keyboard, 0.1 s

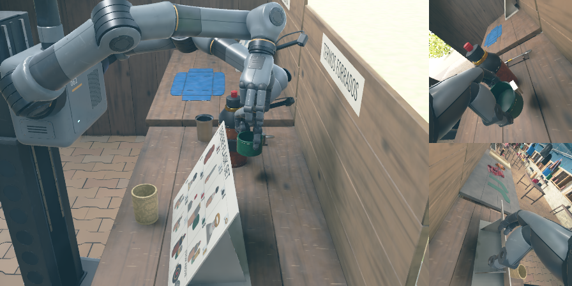R 107 403 937, 4 100 2, -39 3 -92, 64, tips 16 7 123, 27 87 125, 6 87 125, -13 41 66. L 105 598 1186, 0 100 0, 34 0 -94, 71, tips 17 -5 124, 28 -93 125, 6 -92 124, -13 -42 57. Base. Camera 750, 0 46 89, 100 1 0

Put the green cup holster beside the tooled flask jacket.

R> x1 L> a6 w4 q7 x15
